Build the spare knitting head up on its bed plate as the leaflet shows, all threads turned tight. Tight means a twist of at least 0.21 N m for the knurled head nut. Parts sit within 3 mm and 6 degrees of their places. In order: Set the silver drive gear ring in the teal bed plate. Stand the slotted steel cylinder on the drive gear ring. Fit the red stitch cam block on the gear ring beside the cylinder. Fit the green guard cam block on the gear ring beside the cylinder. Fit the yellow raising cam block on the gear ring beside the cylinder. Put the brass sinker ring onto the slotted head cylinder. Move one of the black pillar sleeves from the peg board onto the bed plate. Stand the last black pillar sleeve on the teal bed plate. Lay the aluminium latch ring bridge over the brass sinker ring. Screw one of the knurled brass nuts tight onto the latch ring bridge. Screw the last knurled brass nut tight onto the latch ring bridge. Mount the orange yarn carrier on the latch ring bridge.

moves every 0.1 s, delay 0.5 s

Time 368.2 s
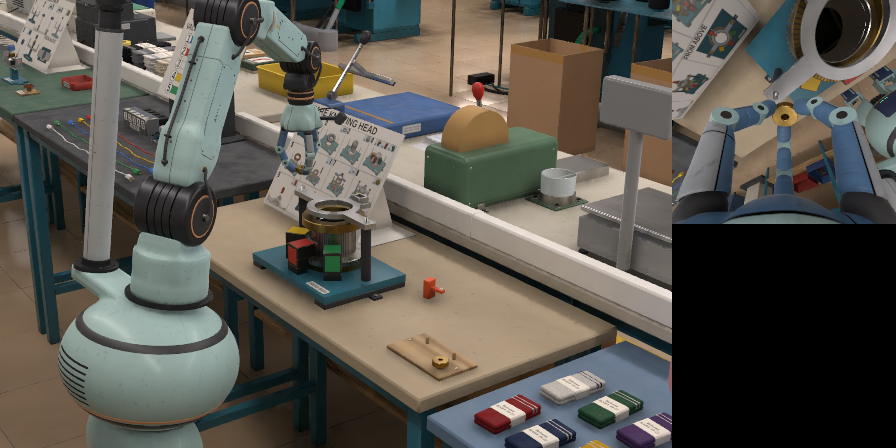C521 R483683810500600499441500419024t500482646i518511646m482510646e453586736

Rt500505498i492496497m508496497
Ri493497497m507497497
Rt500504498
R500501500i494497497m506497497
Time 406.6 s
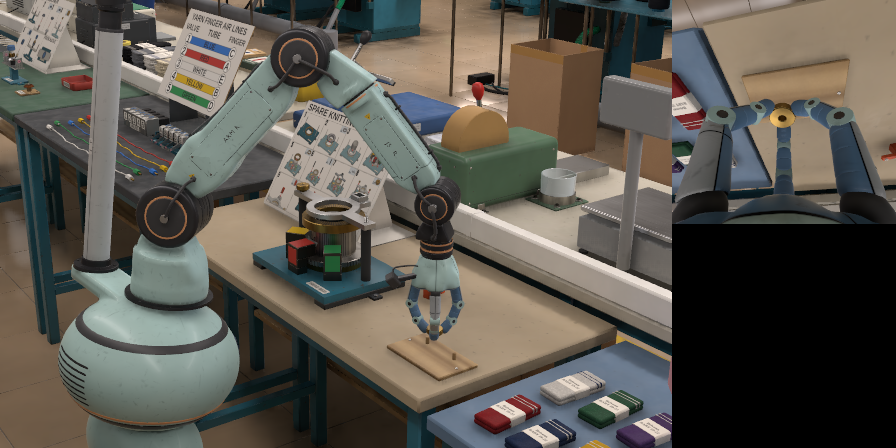C521 R546717684500600500497500600023t500479646i516509645m482510646e486593698

R482476550501464500500i485491492m517489491
R482476550500463501500
R482478550500464501500
R482479550501464501500
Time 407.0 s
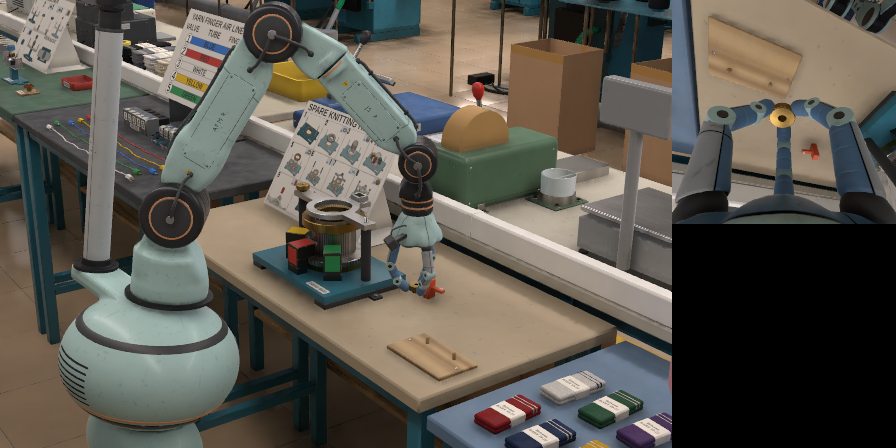C521 R539705705500600500447500585023t500479646i516509645m482510646e473585706

R481479551501464501500
R482480551501464501500t500513494i486491492m516490491
R483482551501464500500
R483485547501466500500
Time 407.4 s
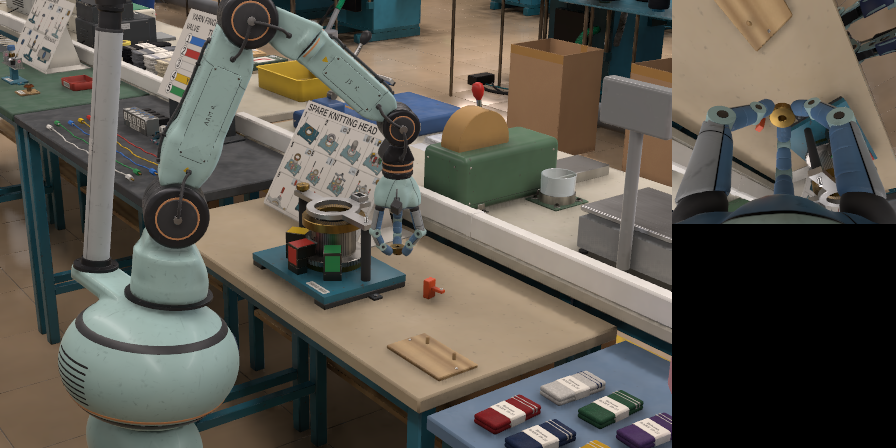C521 R530693729500600499408501538023t500479646i516509646m482510646e462581711

R487491535501475501500
R492496523501484501500m516489491
R497499511501492501500
hold
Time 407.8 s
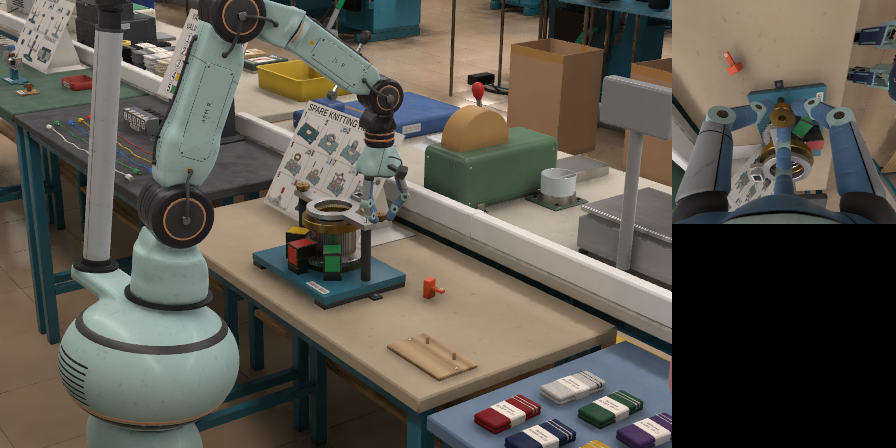C521 R523686749500600499400500491023t500479646i516509646m482510646e456579714

hold
hold
hold
hold
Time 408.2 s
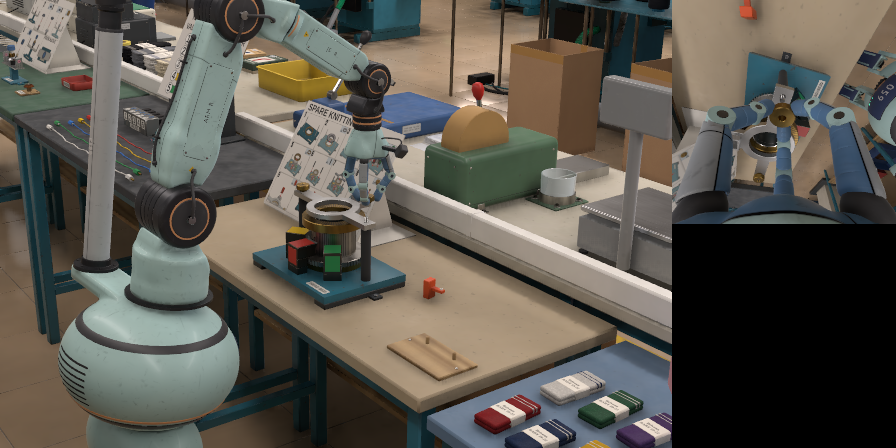C521 R518683760500600500407500464023t500479646i516509645m482510646e455580716

R500509500
R500517499
R500517499i487491493
R499513499500500499500
R499510500
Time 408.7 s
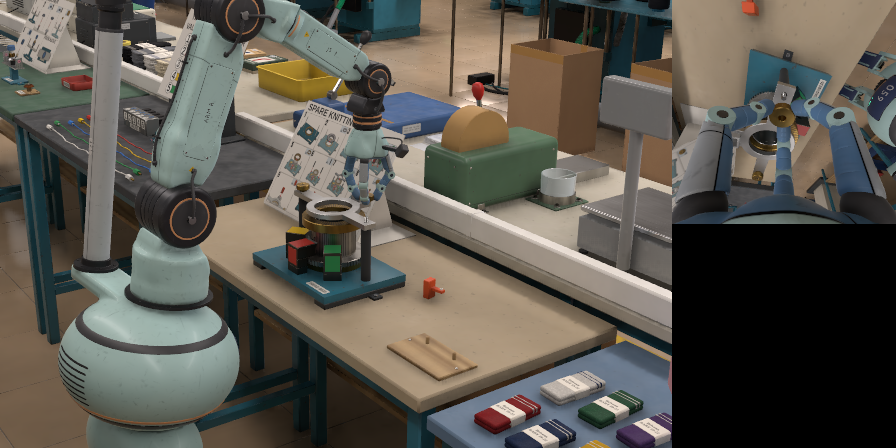C521 R519683760499600500407500464023t500479646i516509645m482510646e455580716

R500508500
hold
R500501500
hold
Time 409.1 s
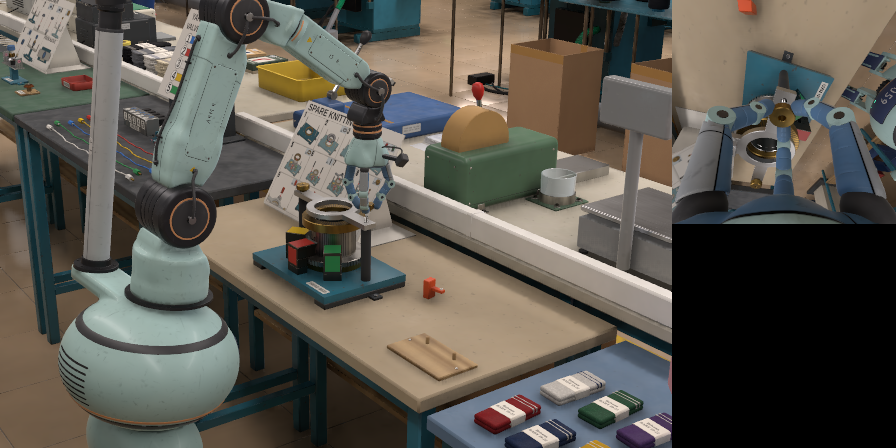C521 R519689759500600500406500465023t500479646i516509646m482510646e458581717

hold
R500502500
R500504500
R500503500
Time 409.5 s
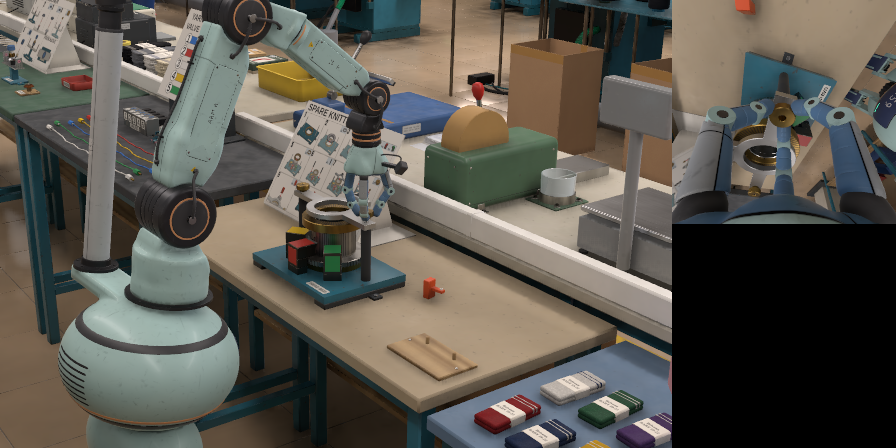C521 R518692759500600500407500464023t500479646i516509646m482510646e459581718

R501501500
hold
hold
R501501501500525500500
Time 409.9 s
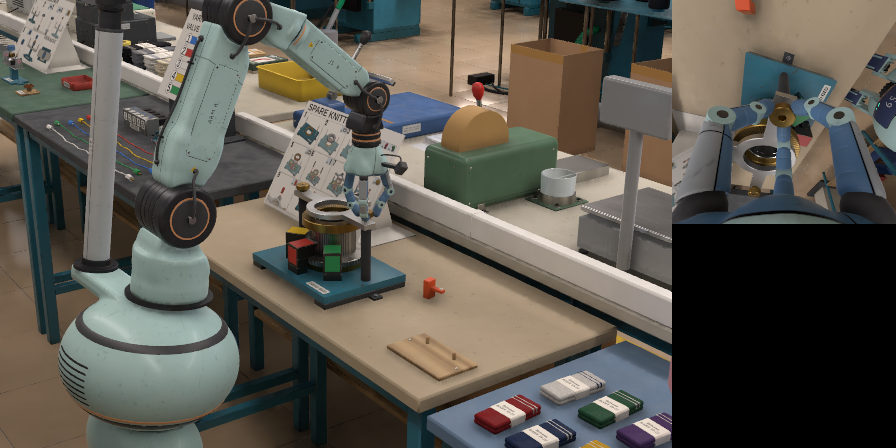C521 R518693759500600500407500465023t500479646i516509646m482510646e459581718

R501501501500550500500
R501501501500558500500
R501501501500559500500i486491492m516487490
R501500500500560500500
R501500500500559500500
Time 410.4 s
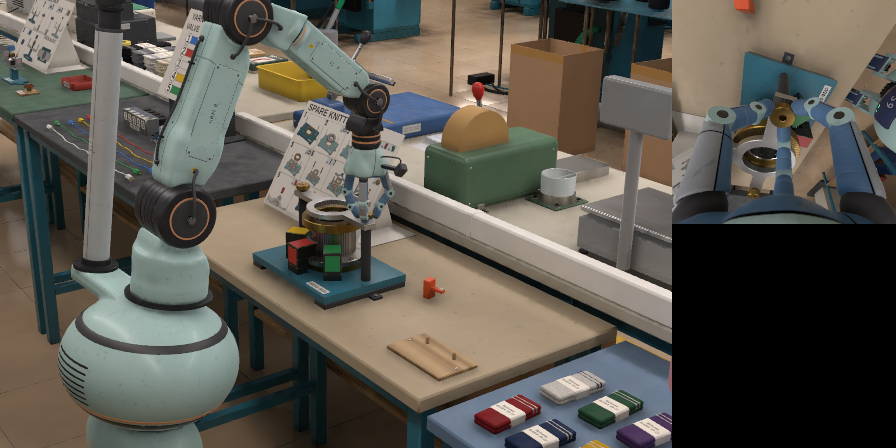C521 R518693759500600500405500469023t500479645i516509646m482510646e459581718

R501501500501559500500
R501501499501560500500
R501500499500560500500t500513494i484491492
R501500499500560501500
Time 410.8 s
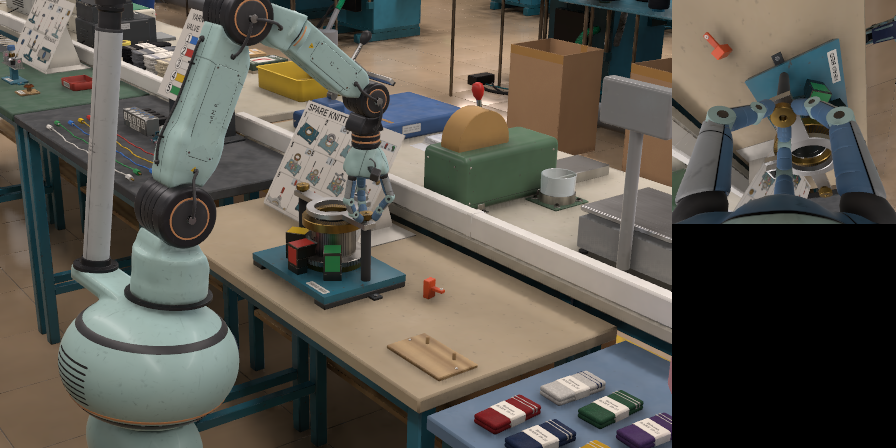C521 R518693760500600500422500562024t500480645i517508646m483511646e459581719

R501500499500560500500
R500500499500559500500
R500500499501560500500
R500500499501559500500
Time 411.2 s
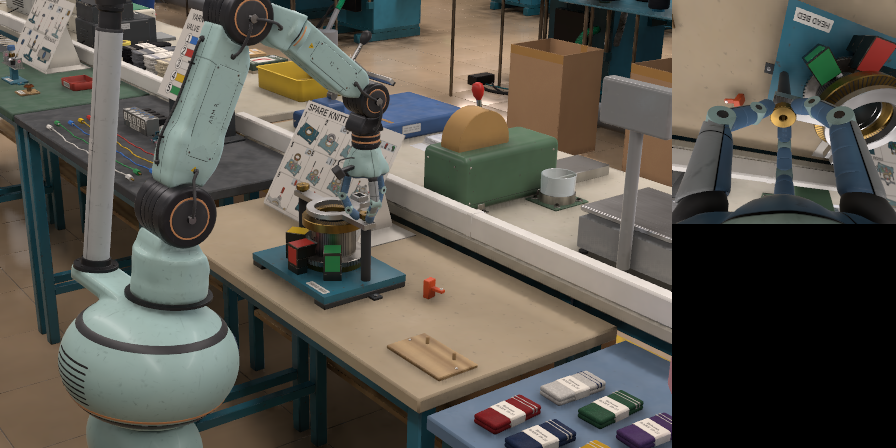C521 R518693760500600500499500600024t500480645i517508646m483511646e459581719

R500500499500560500500i483492491m515486490
R500500499500560500500
R499500499500560500500
R499500499501559500500
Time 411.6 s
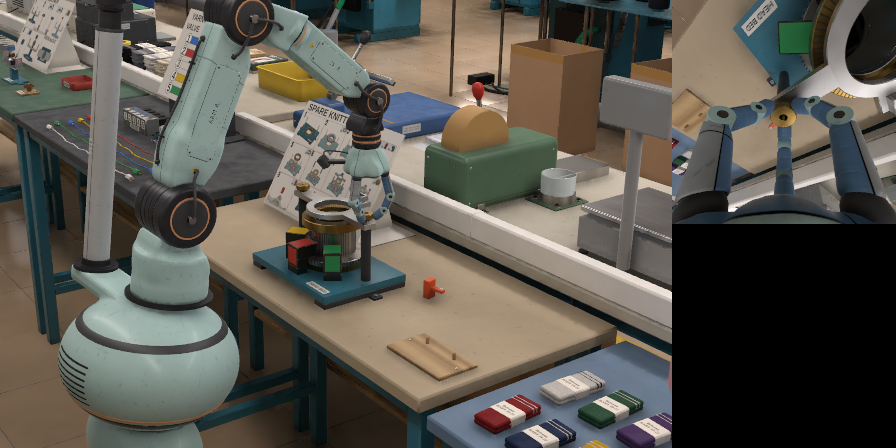C521 R519693760500600500570500571024t500480645i517508646m483510646e459581719

R499500500501559500500
R499500500500559500500
R500500500500559500500
R500500500501559500500
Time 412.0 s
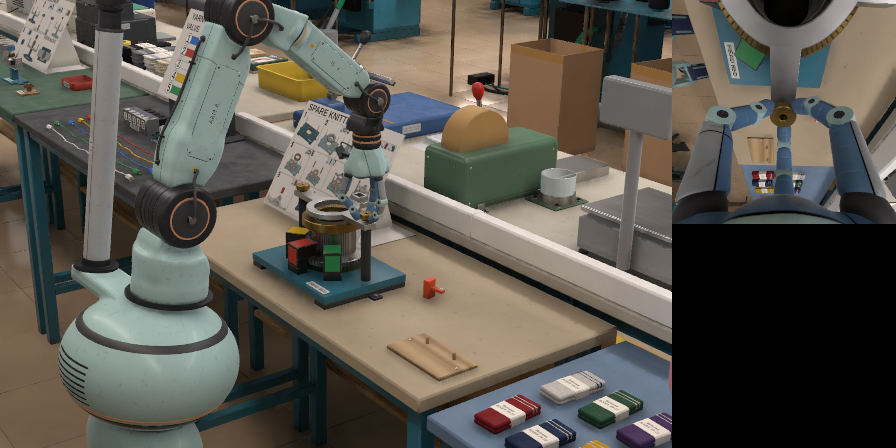C521 R519693760500600500599500489024t500480645i517508646m483510646e459581719

R499500500501560500500
R500500501500559500500
R500500501500558500500
R500500501500555500500
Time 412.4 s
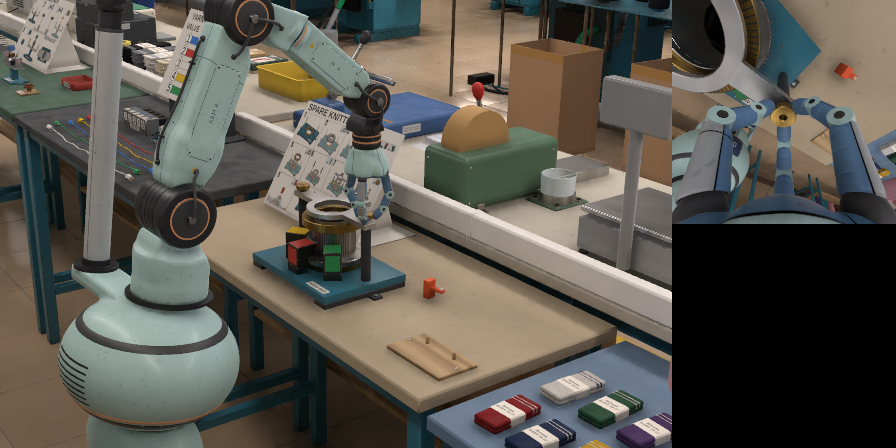C521 R519693760500600500554500416024t500480645i517508646m483510646e459581719

R500500501500534500500
R500500501500512500500
R500500501500502500500
hold
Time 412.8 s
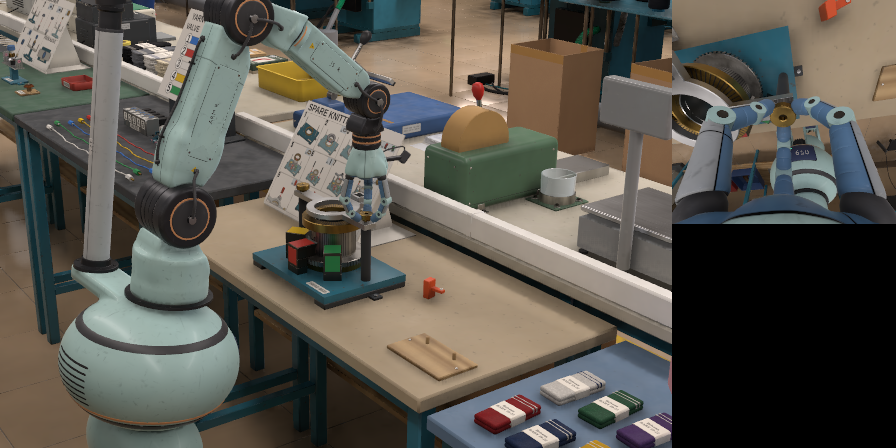C521 R518693760500600500457500410024t500480645i517509646m482510646e459581719

hold
Rt501510496i487494494m512490493
R501499501t500503499i495498498m504496498
Rt500499500i501500500m499500500
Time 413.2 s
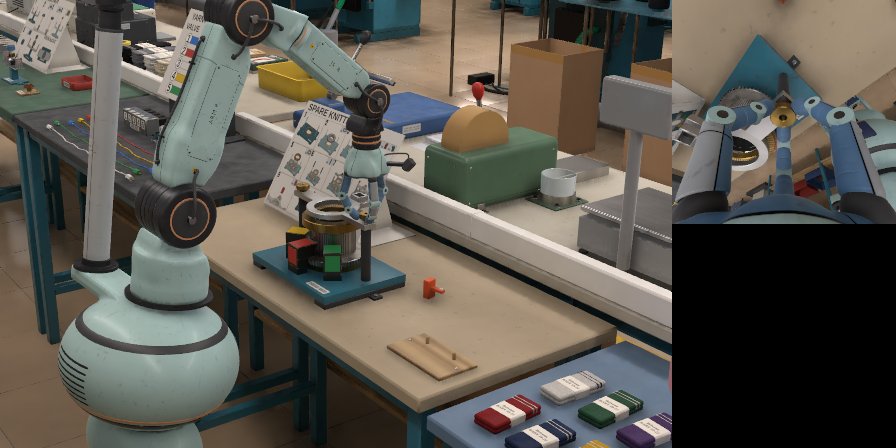C521 R518693760500600500432500427024t500480645i517509646m483510646e459582719

Rt500497500i503501500m498501500
Rt500495500i504502500m496502500
R500500500t500493500i507504500m495502500
Rt500496501m495502500
Ri503503500
R500500500500496500500t500499501
R500499500500475500500
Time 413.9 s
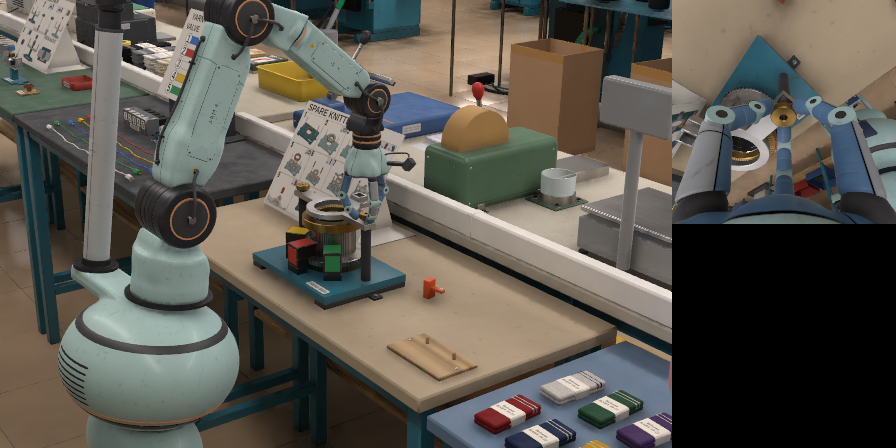C521 R519693760500600500432500427029t500477646i519510647m480512646e459582719

R500499500500453500500
R500499500500443500500
R500500500500441500500
R500500500500441500500
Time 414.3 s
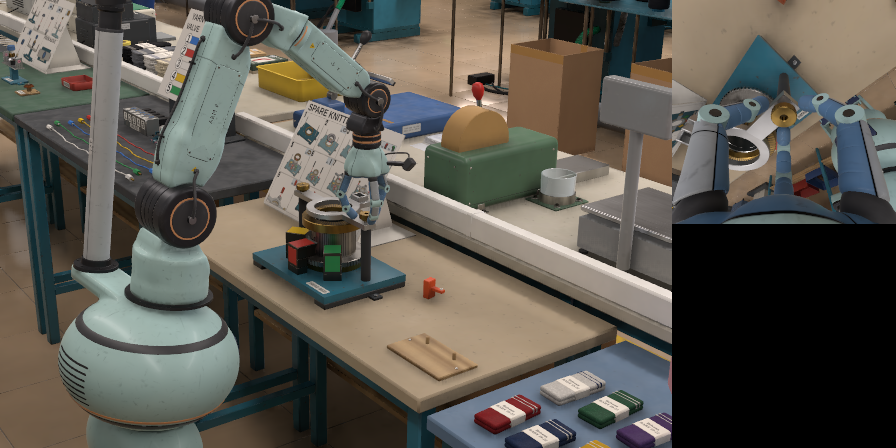C521 R519693760500600500433500426040t500472647i525514647m475514646e459582719

R500500500500442500500
R500500500500441500500
R500500500500441500500
R500500500500440500500
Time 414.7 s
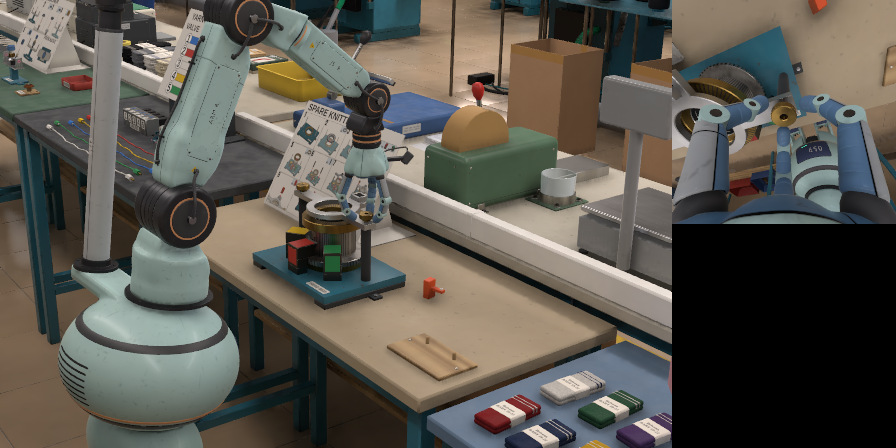C521 R519693760500600500496500400041t500472647i524514647m475514646e459581719

R500500500499440500500
R500500500499441500500
R500500500500441500500
R500500500500442500500
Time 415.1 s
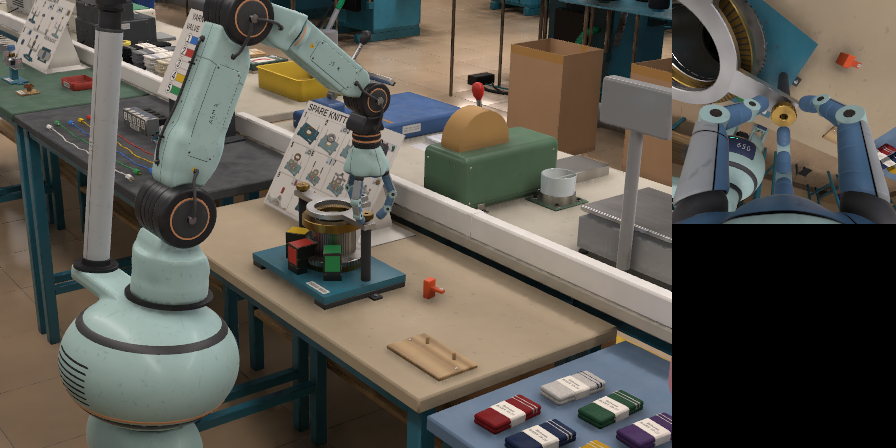C521 R518693760500600500575500434041t500472647i524514647m475514646e459581718

R500500500500441500500
R500500500500441500500
R500500500499441500500
R500500500499440500500
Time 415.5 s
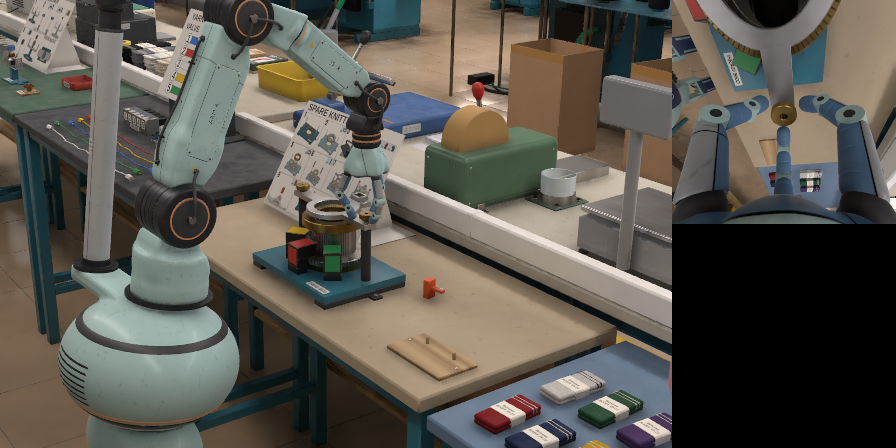C521 R518693760500600500596500529041t500472647i524514647m475514646e459581718

R500500500500440500500
R500500500500441500500
R500500500500441500500
R500500500500440500500
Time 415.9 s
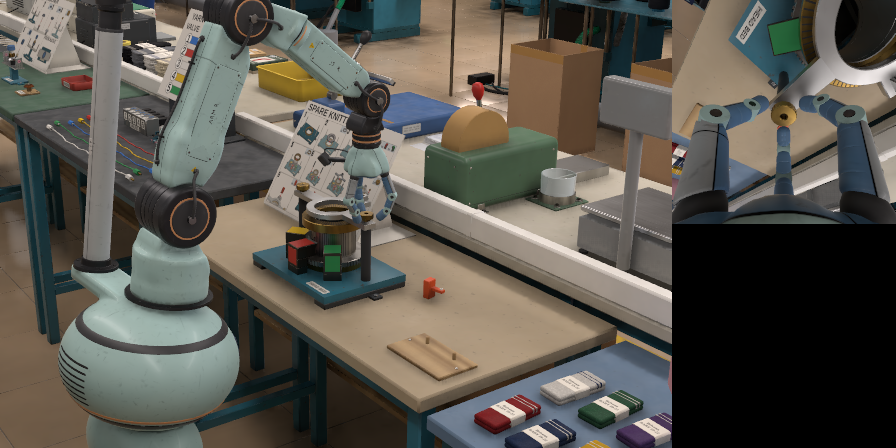C521 R518693760500600500548500588041t500472647i524514647m475514646e459581718

R500500500499441500500
R500500500499441499500
R500500500500441500500t500503500i498499500m503499501
R500501500500442500500t500506498i493496498m506497498
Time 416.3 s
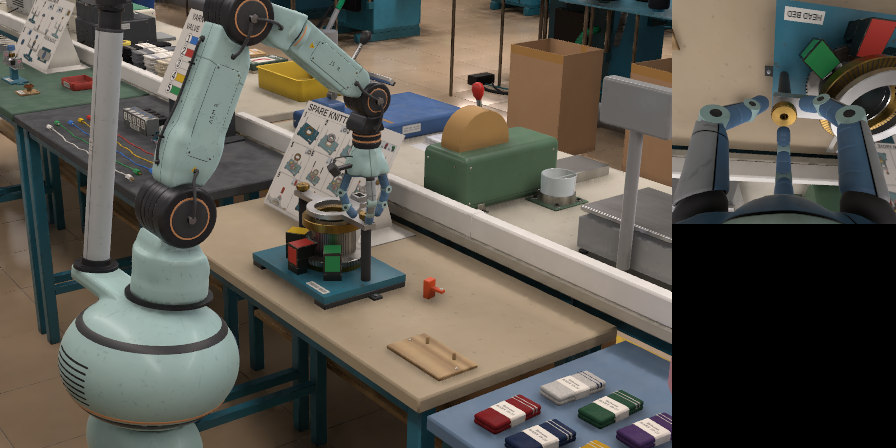C521 R518693760500600500461500592041t500472647i524514647m475514646e459581718

R500502500500444500500t500505500i496498500m503499500
R500502500500465500500t500505500i497498500m504498500
R500501500500492500500i498498501m502499501
R500500499500523500500t500503500i497498500m503498500
